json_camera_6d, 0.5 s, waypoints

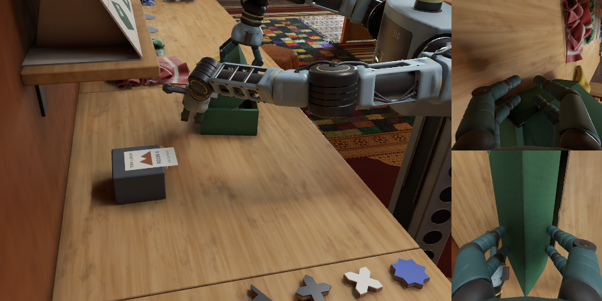R 33 -229 1178, -24 82 52, 97 20 14, 60, tips 19 -38 131, 19 38 131, -19 39 131, -19 -38 131. L -98 -117 1178, -24 25 94, 9 -96 28, 19, tips 19 18 131, 19 -17 130, -19 -18 131, -19 18 131. Base. Camera 1396, 3 -85 -53
{"right": {"position": [0.033, -0.229, 1.178], "rotation": [-0.009, -0.536, 0.844, 0.969, 0.202, 0.139], "gripper": 0.060, "thumb": [0.019, -0.038, 0.131], "index": [0.019, 0.038, 0.131], "middle": [-0.019, 0.039, 0.131], "ring": [-0.019, -0.038, 0.131]}, "left": {"position": [-0.098, -0.117, 1.178], "rotation": [-0.967, -0.150, -0.207, 0.088, -0.956, 0.279], "gripper": 0.019, "thumb": [0.019, 0.018, 0.131], "index": [0.019, -0.017, 0.130], "middle": [-0.019, -0.018, 0.131], "ring": [-0.019, 0.018, 0.131]}, "base": [0.000, 0.000, 0.000]}

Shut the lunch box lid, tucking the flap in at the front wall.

{"right": {"position": [0.040, -0.197, 1.199], "rotation": [-0.009, -0.535, 0.845, 0.955, 0.247, 0.166], "gripper": 0.048, "thumb": [0.019, -0.039, 0.131], "index": [0.019, 0.036, 0.131], "middle": [-0.019, 0.037, 0.131], "ring": [-0.019, -0.038, 0.131]}, "left": {"position": [-0.098, -0.117, 1.178], "rotation": [-0.967, -0.148, -0.208, 0.086, -0.956, 0.279], "gripper": 0.019, "thumb": [0.019, 0.018, 0.131], "index": [0.019, -0.018, 0.130], "middle": [-0.019, -0.017, 0.131], "ring": [-0.019, 0.018, 0.130]}, "base": [0.000, 0.000, 0.000]}
